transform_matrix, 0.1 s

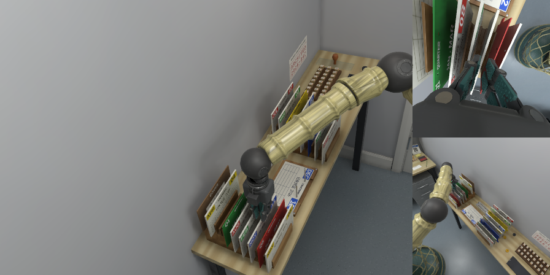R 772 114 188, 0 0 -100, -100 0 0, 15. Base. Camera 368 791 1317, 46 -55 -70, -85 -49 -17
matrix: -0.005 -1.000 0.002 0.772 -1.000 0.005 0.003 0.114 -0.003 -0.002 -1.000 0.188; gripper: 0.015
base: 0.000 0.000 0.000

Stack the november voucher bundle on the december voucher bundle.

matrix: -0.013 -1.000 0.001 0.773 -1.000 0.013 0.002 0.115 -0.002 -0.001 -1.000 0.171
base: 0.000 0.000 -0.001
